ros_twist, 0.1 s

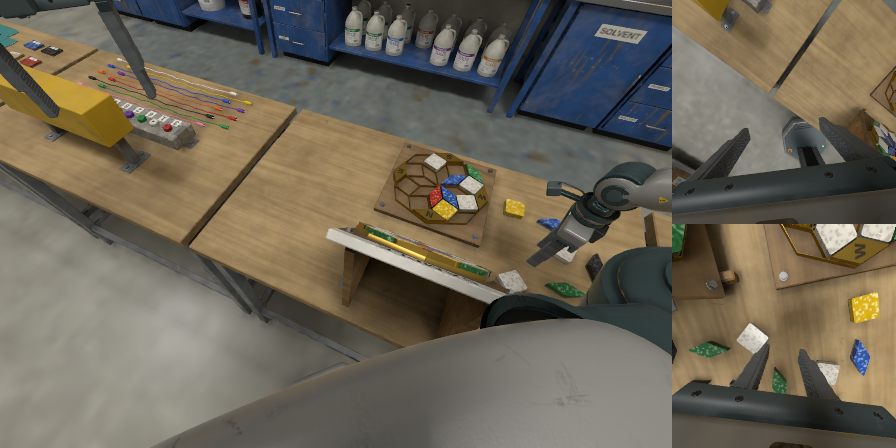R 260 -623 80, 0 1 -100, 44 -90 0, 53. L 621 173 470, 0 0 -100, 0 -100 0, 128. Base. Head -20 57. Camera 120 -26 735, 51 -19 -84, -34 -94 0

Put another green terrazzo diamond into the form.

right_twist: {linear: {x: -0.168, y: -0.091, z: -0.027}, angular: {x: 0.01, y: 0.01, z: 0.06}}
right_gripper: {position: 0.053}
left_twist: {linear: {x: 0.000, y: 0.000, z: 0.000}, angular: {x: 0.00, y: 0.00, z: 0.00}}
left_gripper: {position: 0.128}
cmd_vel: {linear: {x: 0.000, y: 0.000}, angular: {z: 0.00}}
head: {pan: 0.00, tilt: 0.00}
